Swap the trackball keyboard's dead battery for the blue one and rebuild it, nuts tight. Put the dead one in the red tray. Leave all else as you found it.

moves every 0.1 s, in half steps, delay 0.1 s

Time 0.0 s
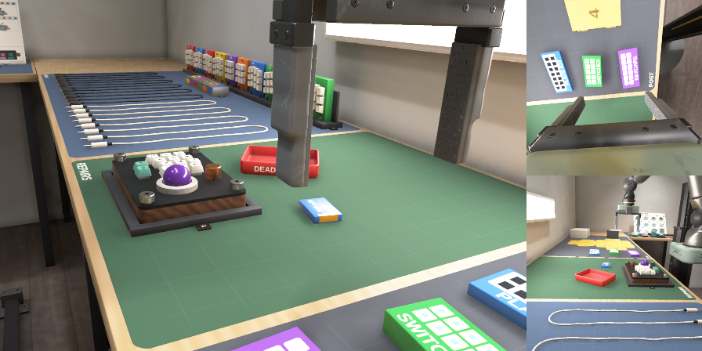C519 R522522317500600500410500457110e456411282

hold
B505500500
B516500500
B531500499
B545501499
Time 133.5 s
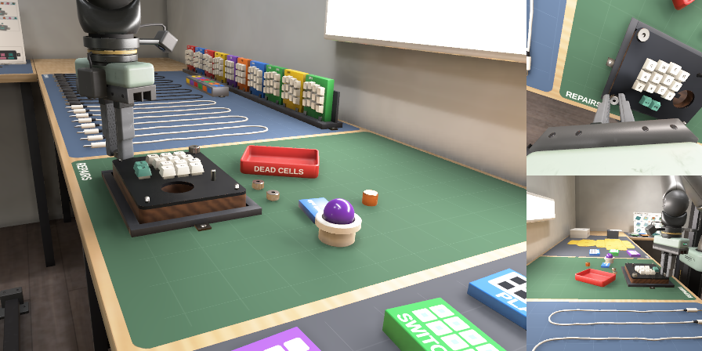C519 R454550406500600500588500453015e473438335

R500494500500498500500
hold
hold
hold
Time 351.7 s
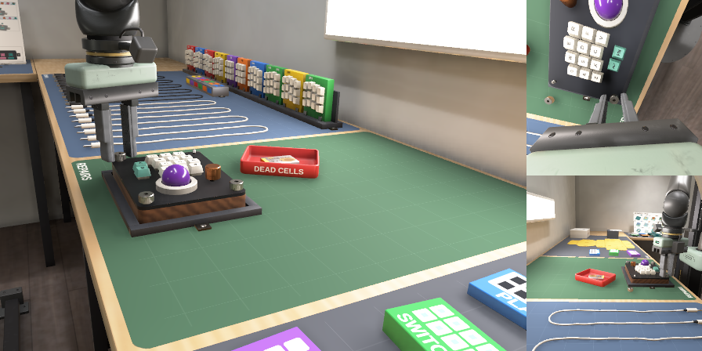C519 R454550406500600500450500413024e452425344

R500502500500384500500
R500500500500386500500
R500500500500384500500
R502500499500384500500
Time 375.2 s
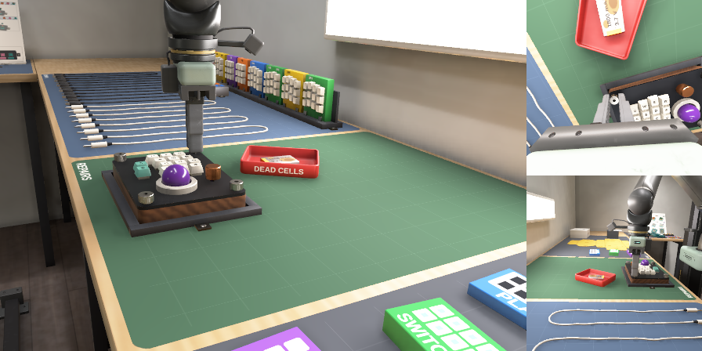C519 R479550418500600500503500400015e467438346

R499500498500616500500
R499500498500616500500e467486518
R499500498500616500500
R499500498500616500500
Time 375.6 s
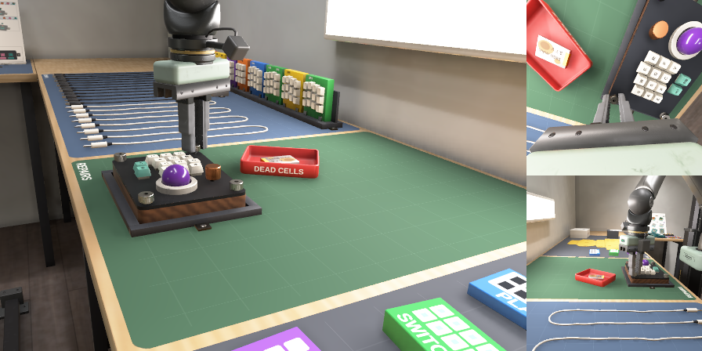C519 R479550418500600500424500435015e459434351

R499500498500616500500
R499500498500616500500
R499500498500616500500e469494518
R499500498500616500500
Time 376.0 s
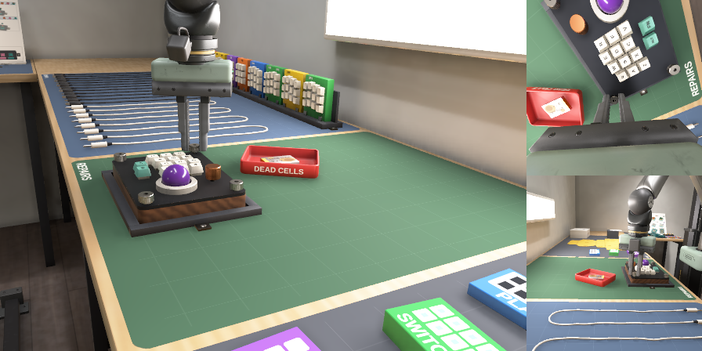C519 R479550418500600500402500520015e451432355

R499502498500616500500
R499502498500616500500
R499502498500616500500
R499502498500616500500
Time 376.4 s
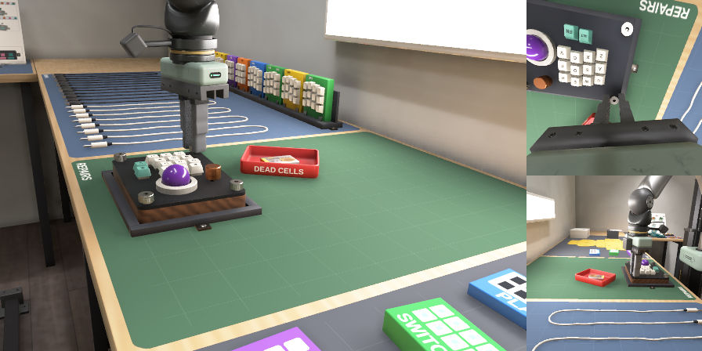C519 R479550418500600500454500589015e443431360

R499502498500616500500e473500517
R499502498500616500500
R499502498500616500500
R499502498500616500500
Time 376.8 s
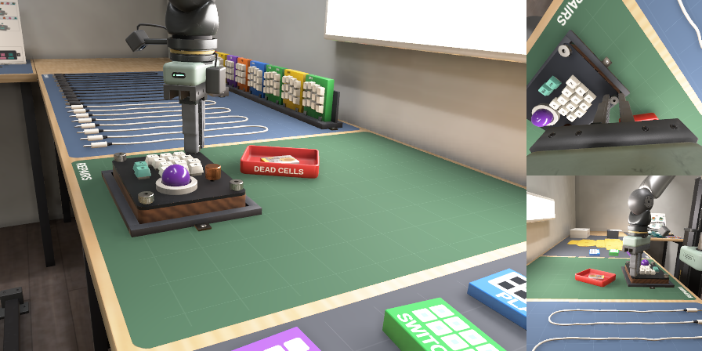C519 R479550418500600500541500591015e437432364

R499502498500616500500
R499502498500616500500
R500502496500616500500
R500502496500608500500e471510518
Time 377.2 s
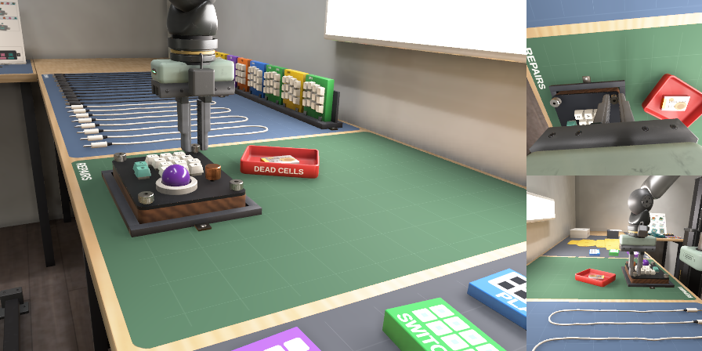C519 R479550419500600500597500525015e428434369

R498502497498566501500
R498502497497522499500
hold
hold
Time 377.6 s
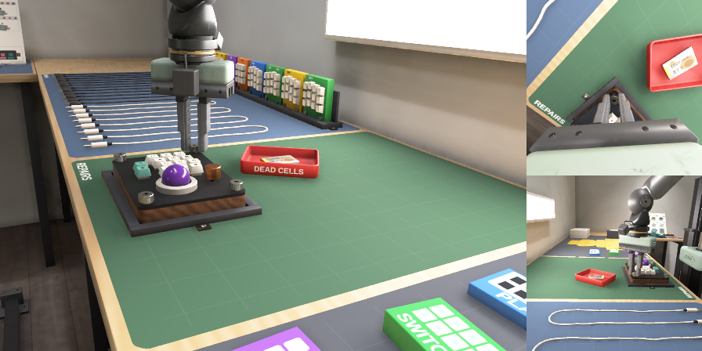C519 R479550419500600501599500483015e426435371

R500500500500500500500
hold
hold
hold
R499500498498448501510
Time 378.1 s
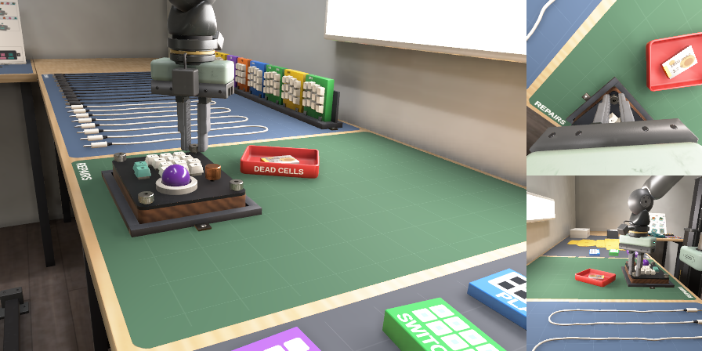C519 R479550419500600501599500483015e426435371

R499502498498398501509
R501502497500384500500
R499500498500384500500
R500500500500384500500
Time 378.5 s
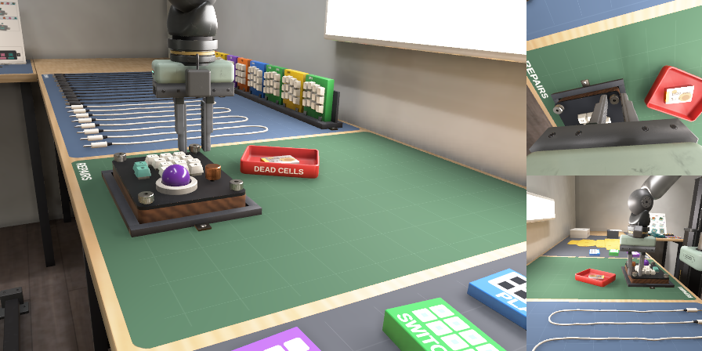C519 R478550418500600500585500553024e433433367

R501500502500384500500
R500500500500384500500e539494476
R500500500501384502500
R502500499501384502500
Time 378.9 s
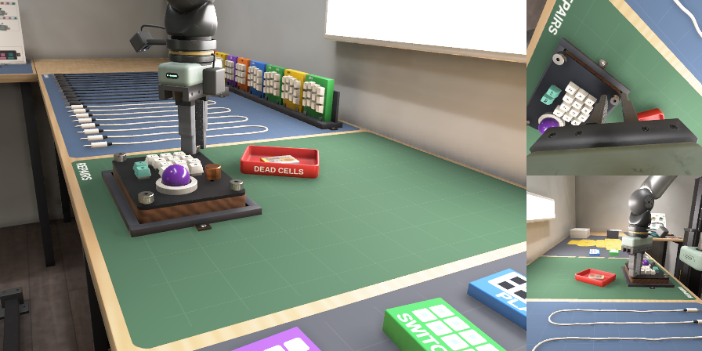C519 R478550418500600500511500599024e441431362

R500498500500384500500
R500498500499384498500
R500500500500386500500
R500502500498384501500
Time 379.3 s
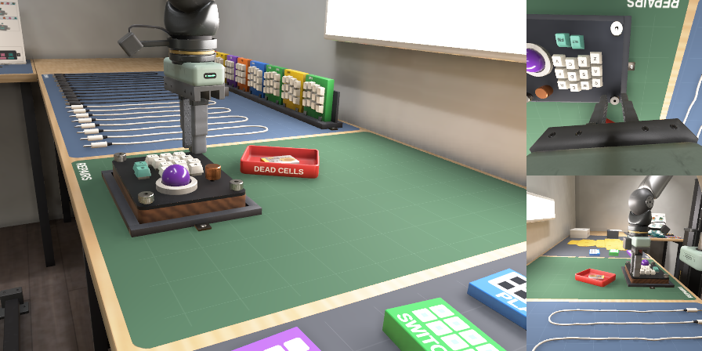C519 R479550418500600500429500571024e448431357

R500500500500384500500e538508479
R498500501500384500500
R500500500500384500500
R501500502500386500500
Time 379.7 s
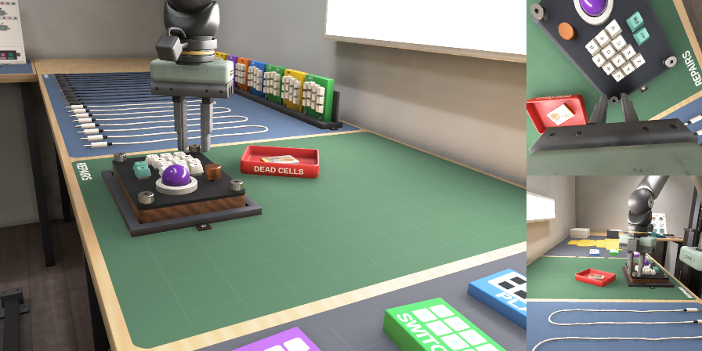C519 R478550418500600500401500489024e456433353

R502500499500386500500
R500500500500384500500e540514478
R498500501500384500500
R500500500500384500500
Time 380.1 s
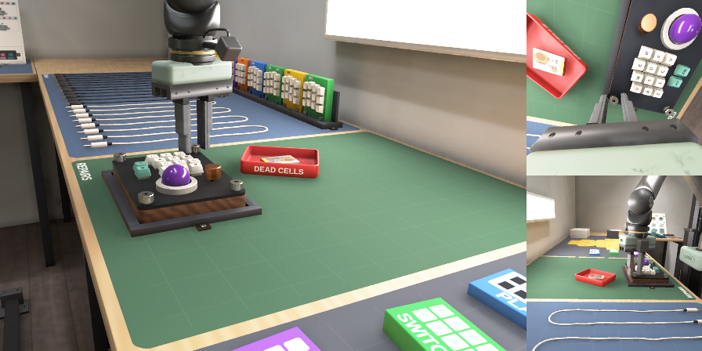C519 R479550418500600500447500415024e464436348

R500500500499384498500
R502500499500384500500
R500500500500384500500e540524478
R500500500500386500500
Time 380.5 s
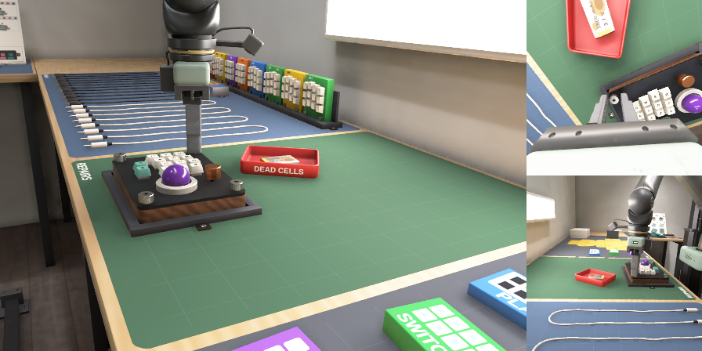C519 R479550418500600500533500406024e472440344

R500500500500392500500
R500500500500434500500
R500500500500478500500
hold
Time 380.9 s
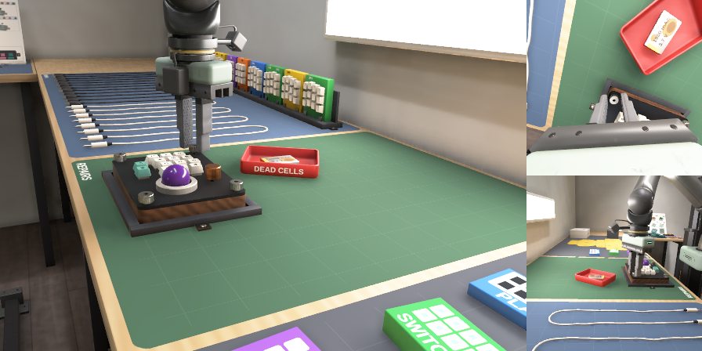C519 R479550418500600500583500444024e476443341

hold
R500502500500550500476
R500502500500600500500
R500500500500616500500e468478516
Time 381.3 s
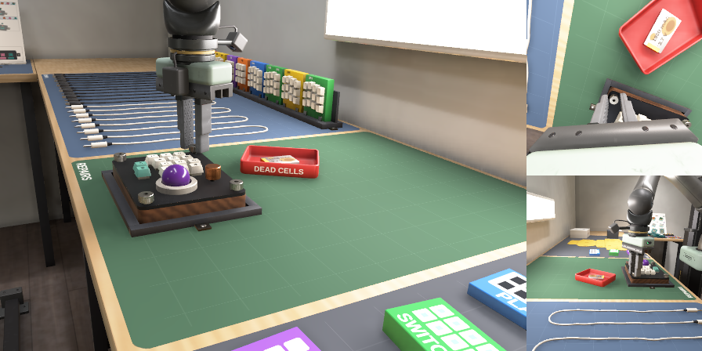C519 R479550418500600500565500424016e473441343

R500500500500616500500
R500500500500616500500
R500500500500616500500
R500500500500616500500
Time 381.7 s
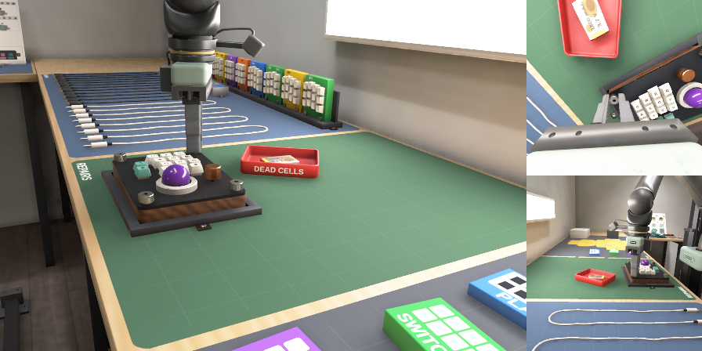C519 R479550418500600500481500402015e465437348

R500500500500616500500e469486518
R499500498500616500500
R499500498500616500500
R499500498500616500500
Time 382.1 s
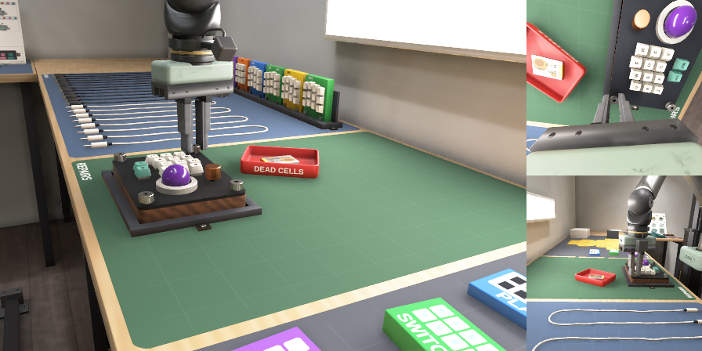C519 R479550418500600500411500454015e457433352

R499500498500616500500
R499500498500616500500
R499502498500616500500e471494518
R499502498500614500500
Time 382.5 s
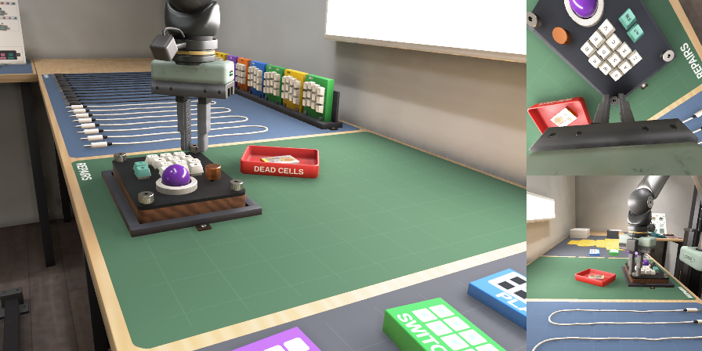C519 R479550418500600500409500541015e449432356

R499502498500616500500
R499502498500616500500
R499502498500616500500
R499502498500616500500
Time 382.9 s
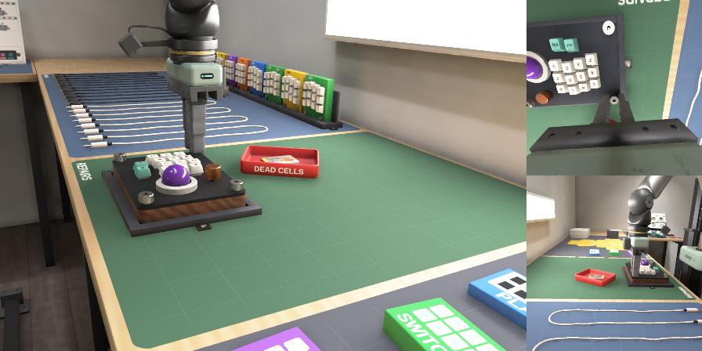C519 R479550418500600500475500597015e441431361

R499502498500616500500e471504518
R499502498500616500500
R499502498500616500500
R499502498500614500500
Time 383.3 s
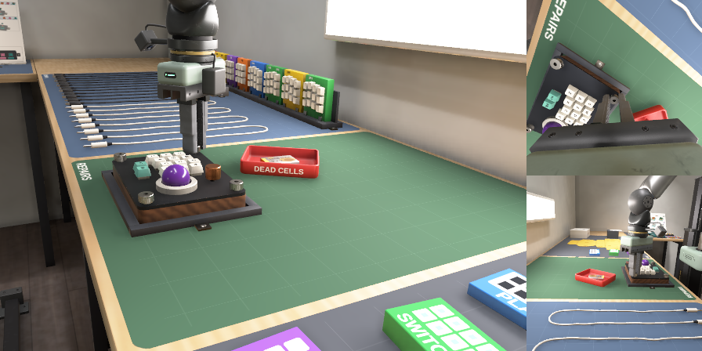C519 R479550418500600500561500580015e434432366

R499502498500616500500
R499502498500616500500
R499502498500608500500e471510518
R499502498500566500500
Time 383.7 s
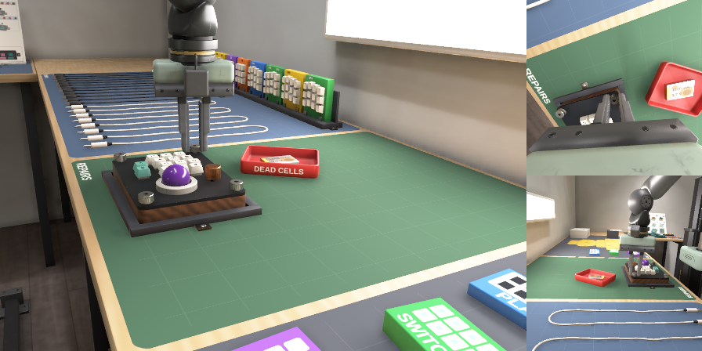C519 R479550419500600501600500503015e427434370

R499502498498522501500
hold
hold
R499502498500448500510
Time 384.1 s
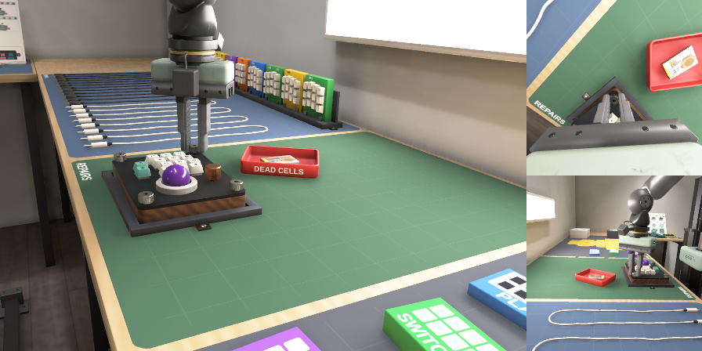C519 R479550419500600500599500483015e426435371

R499502498500398500509
R502500499500384500500
R500500500500384500500
R500500500500384500500
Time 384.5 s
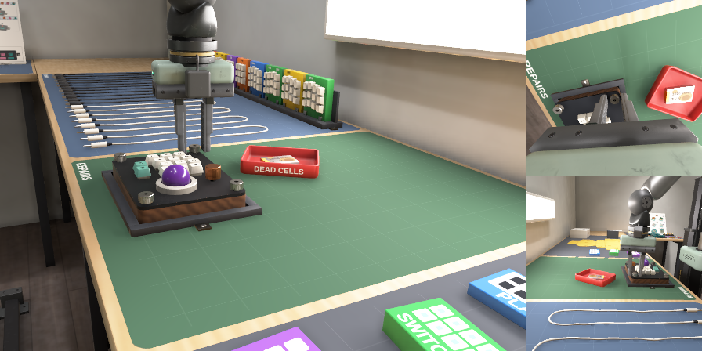C519 R479550418500600500585500552024e433433367

R500498500500384500500e539494476
R501498502500384500500
R501500502500384500500
R498500501500384500500
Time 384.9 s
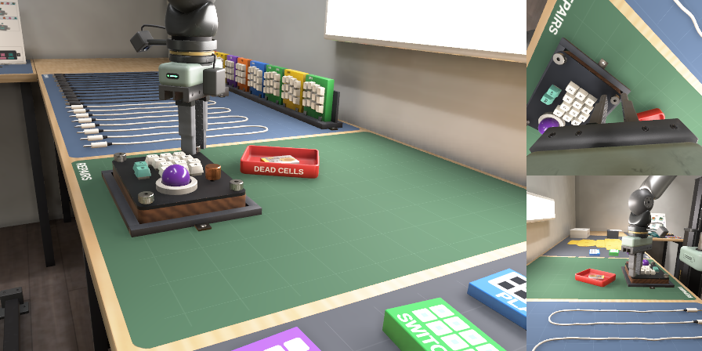C519 R479550418500600500512500599024e441432362

R500500500500384500500
R502500499500384500500
R500500500500384500500e538502479
R500500500498384501500
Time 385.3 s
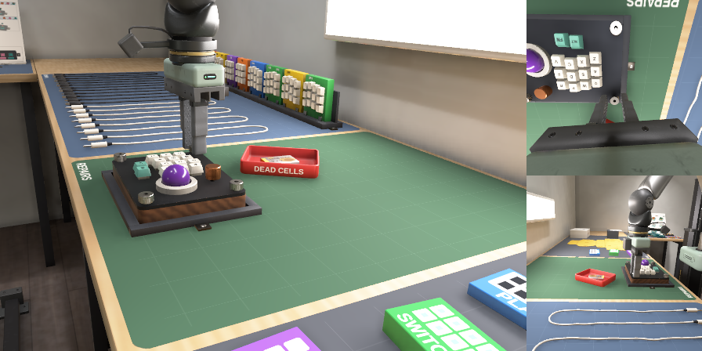C519 R479550418500600500429500571024e448432357

R500500500500386500500
R500500500500384500500
R500500500500384500500
R500500500500384500500e538512479
